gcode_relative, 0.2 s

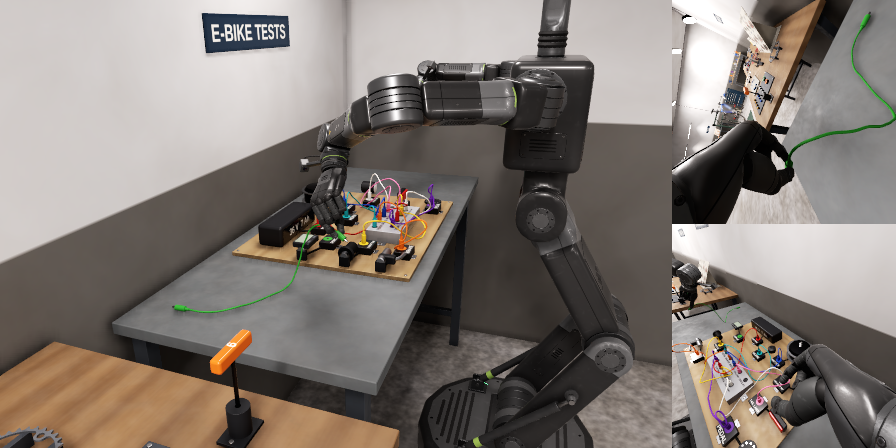R 429 -401 1114, -28 50 -82, 86 50 1, 10, tips 15 29 124, 15 65 125, 6 43 74, -10 40 66, -21 39 59. L 396 371 997, -42 10 -90, -19 -98 -2, 0, tips 15 -37 124, 17 -59 126, 7 -45 63, -10 -43 56, -22 -42 51. Base. Camera -6 1378 1421, 35 -87 -35, -93 -37 -2

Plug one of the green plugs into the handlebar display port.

T1 G91 G1 X-0.1 Y0.4 Z0.1 A0.0 B0.2 C0.0 S10.3
T2 G91 G1 X25.0 Y-50.0 Z1.8 A-2.0 B-9.5 C-0.5 S0.0
T2 M100 (thumb) -0.2 2.8 0.8
T2 M100 (index) -1.1 -1.9 0.2
